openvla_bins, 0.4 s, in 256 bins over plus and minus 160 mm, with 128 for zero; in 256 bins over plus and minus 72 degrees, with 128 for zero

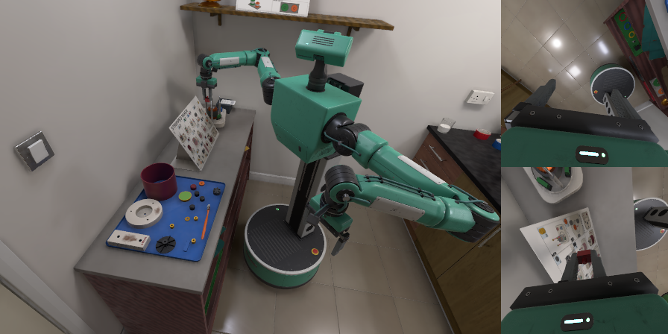R -258 -415 1437, -5 77 63, 96 21 -18, 25. L 206 201 705, -6 77 63, -53 -56 64, 110. Base. Camera 900, 7 -77 -63

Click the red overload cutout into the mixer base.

114 66 190 126 159 154 0 128 128 128 128 128 128 255 128 128 128
